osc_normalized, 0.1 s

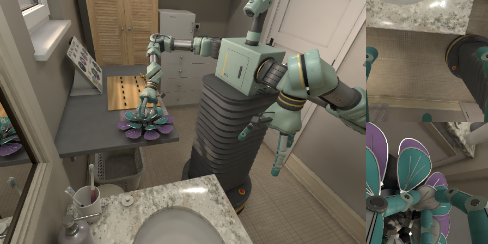R 559 -65 88, 47 59 -65, 88 -28 38, 26, tips 0 -20 145, 19 10 146, -19 10 146. L 373 478 275, 0 0 -100, 40 -91 0, 142, tips 0 82 147, 71 -41 147, -71 -41 147. Base. Camera 819 707 645, -44 -69 -58, -87 48 9

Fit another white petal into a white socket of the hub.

[0.002, -0.002, -0.008, 0.000, 0.000, 0.000, 0.84, 0.000, 0.000, 0.000, 0.000, 0.000, 0.000, 0.000, 0.000, 0.000, 0.000, 0.000, 0.000, 0.000, 0.000, 0.000, -1.00, 0.000, 0.000, 0.000, 0.000, 0.000, 0.000, 0.000, 0.000, 0.000, 0.000, 0.000, 0.000]
